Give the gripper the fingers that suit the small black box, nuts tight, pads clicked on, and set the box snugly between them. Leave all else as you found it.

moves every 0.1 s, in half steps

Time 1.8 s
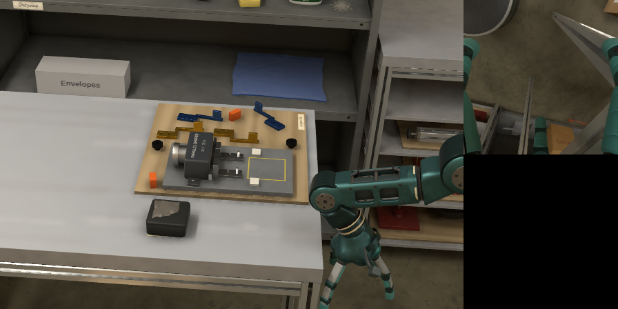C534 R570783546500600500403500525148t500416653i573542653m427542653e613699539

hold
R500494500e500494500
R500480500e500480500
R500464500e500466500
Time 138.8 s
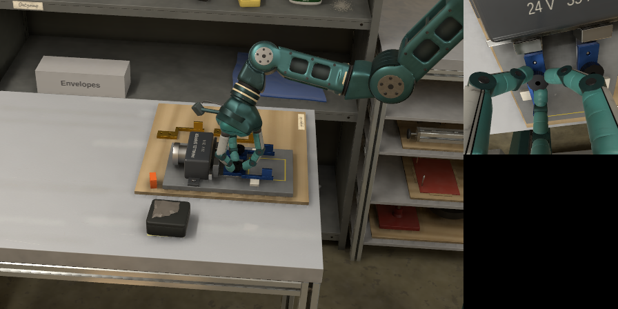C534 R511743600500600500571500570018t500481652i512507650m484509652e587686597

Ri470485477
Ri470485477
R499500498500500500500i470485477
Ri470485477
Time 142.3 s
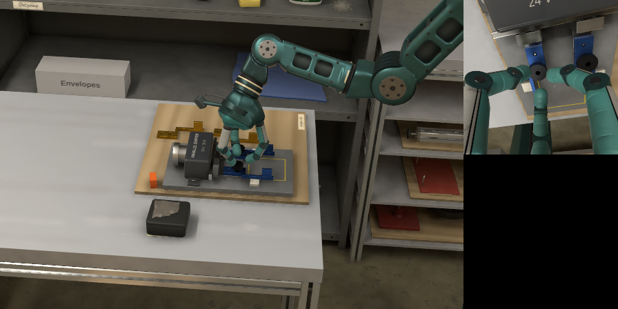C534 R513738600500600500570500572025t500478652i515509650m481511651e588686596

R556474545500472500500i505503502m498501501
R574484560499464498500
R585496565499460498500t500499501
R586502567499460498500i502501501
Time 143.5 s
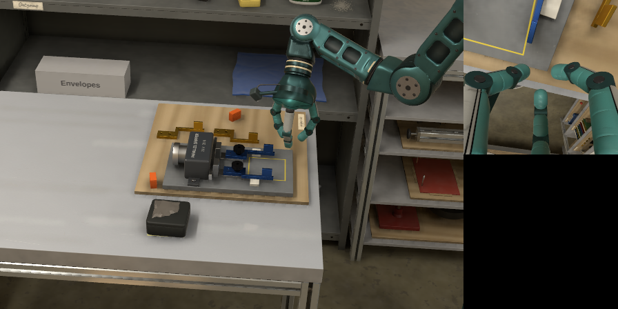C534 R542740623500600500529500596031t500476653i520512652m479512652e602691605

hold
B504500500
B515500500
B529500500
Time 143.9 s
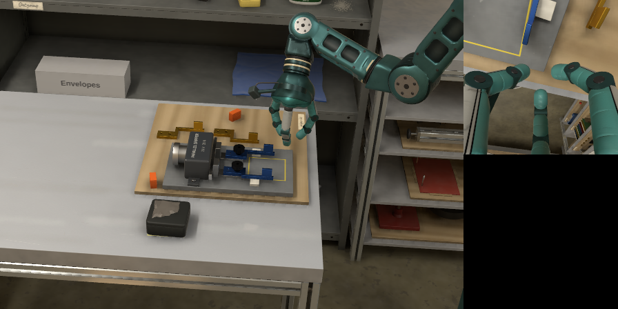C534 R541740624500600501530500596031t500476653i520512652m479512652e600691607

B543500500
B553500501
B560500501
B562500501
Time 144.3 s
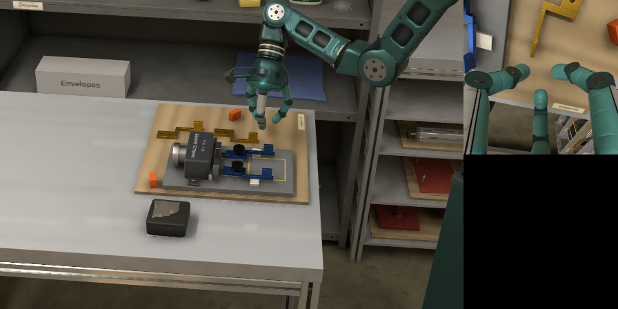C534 R525740645500600500530500596031t500476653i520512652m479512652e588691623

B560500500
B554500500
B545500500
R503498498 B532500500
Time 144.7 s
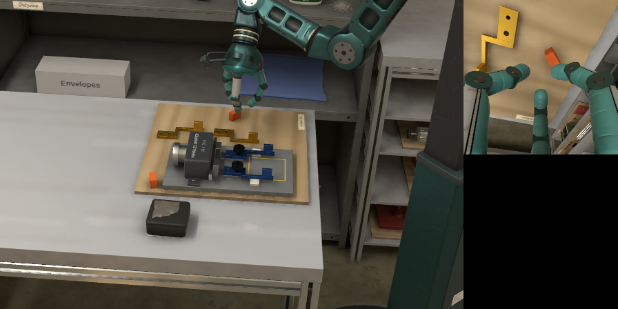C534 R512740662500600500529500596031t500476653i520512652m479512652e574691642

B518500500
hold
hold
hold
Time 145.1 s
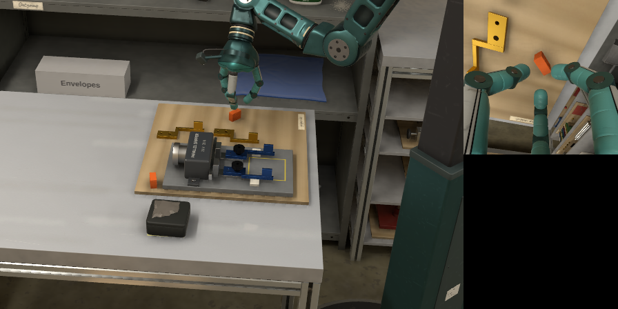C534 R511740663500600500529500596031t500476653i520512652m479512652e571691645

hold
hold
hold
R498510504
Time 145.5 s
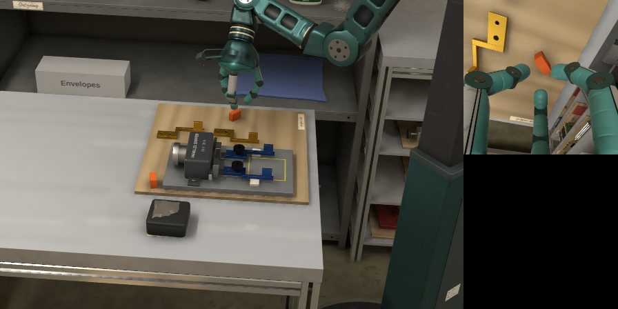C534 R511740664500600500529500596031t500476653i520512652m479512652e572691645

R500518500500498500500
R500520500
R498518501
R498512504
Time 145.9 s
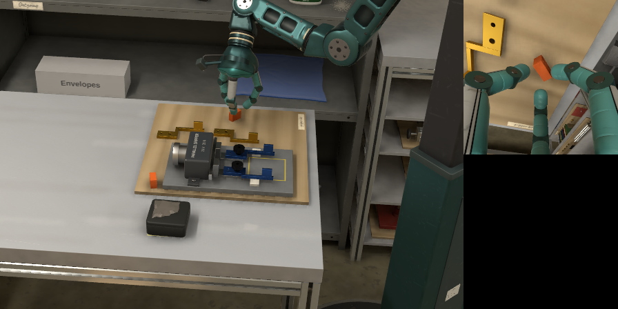C534 R511744664500600500529500596031t500476653i520512652m479512652e571691646

R499506503
hold
hold
hold
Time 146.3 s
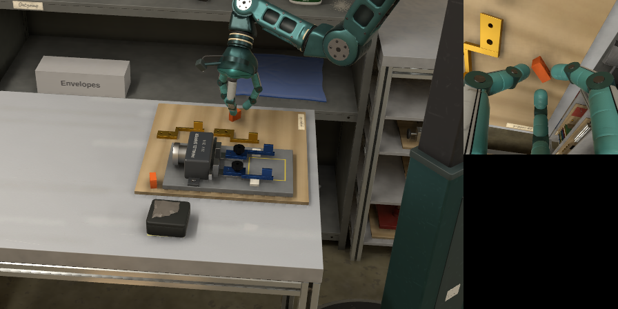C534 R511745664500600500529500596031t500476653i520512652m479512652e571691646

hold
R502510496
R503522493
R504528495
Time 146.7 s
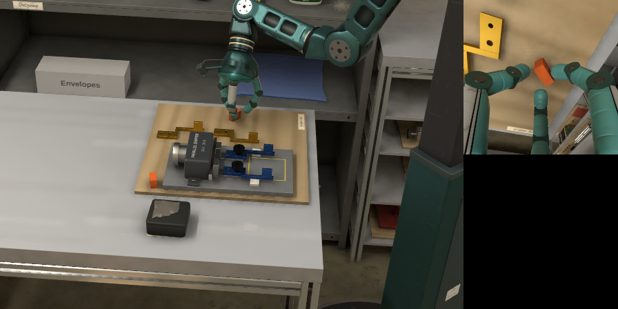C534 R511748663500600500529500596031t500476653i520512652m479512652e572691645

R502524499
R500514500
R500506500
hold
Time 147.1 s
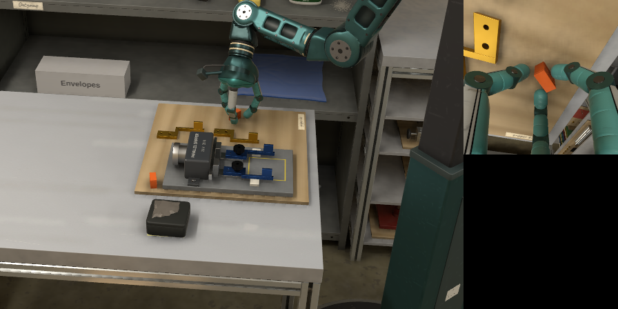C534 R512750663500600500529500596031t500476653i520512652m479512652e572691645

R500500500
Rt500504500i498499500m502499500
Rt500506500i496497500m504498500
Rt500506500m504498500
Rt500506500i495497500m504498500
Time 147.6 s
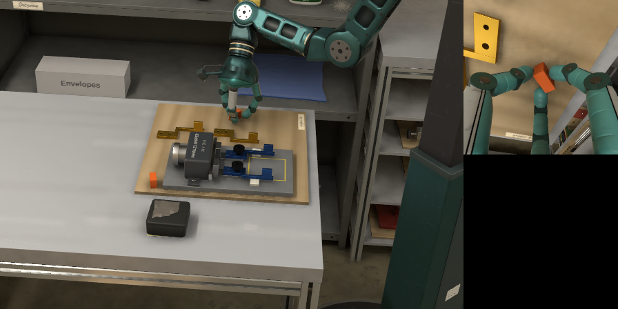C534 R511750663500600500529500596025t500480653i518510653m481511652e572691645

Rt500506500i495497500m504498500
Rt500506500i498499500m504497500
Rt500504498i495497497m504497498
Rt500508495i487493493m511494494
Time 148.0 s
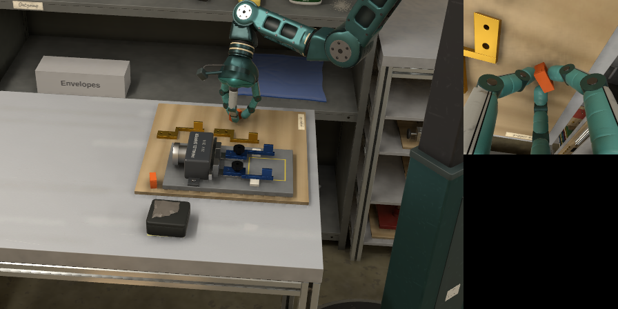C534 R511750663500600500529500596017t500486653i516509653m484509653e572691645

Rt500512492i480489488m517490489
Rt500512493i479488487m518490489
Ri478487486m513493492
Rt500504499i485491492m505498498
